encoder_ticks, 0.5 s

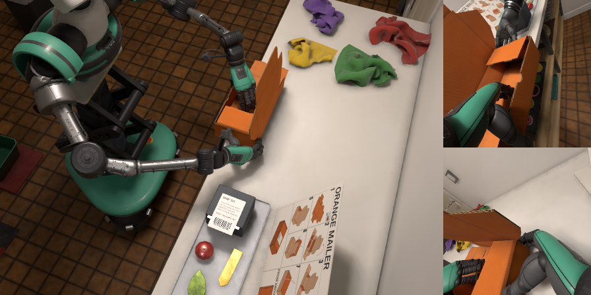R joints 68 42 -70 74 118 -36 32, 622 -72 865, -18 91 -38, 95 6 -31, 96, tips 10 -10 122, 21 98 126, 4 107 125, -13 107 122, -28 104 102. L joints 45 34 -38 101 52 -74 -11, 540 114 820, 1 8 -100, -66 75 6, 96, tips 15 8 122, 21 -106 124, 5 -105 125, -12 -107 122, -28 -104 102. Torso joints 214. Base. Camera 819 -864 2073, -18 51 -84, 94 34 0
2819,2526,1251,2894,3387,1636,2410,96,10,-10,122,21,98,126,4,107,125,-13,107,122,-28,104,102,2561,2439,1617,3192,2642,1208,1923,96,15,8,122,21,-106,124,5,-105,125,-12,-107,122,-28,-104,102,214,0,0,2048

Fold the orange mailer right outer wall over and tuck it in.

2945,2578,1027,3067,2883,1860,3064,85,21,-9,123,20,92,127,4,107,125,-13,106,122,-27,104,102,2573,2425,1598,3156,2643,1185,1916,95,15,8,122,22,-106,125,6,-98,128,-12,-107,122,-28,-104,103,213,0,0,2048
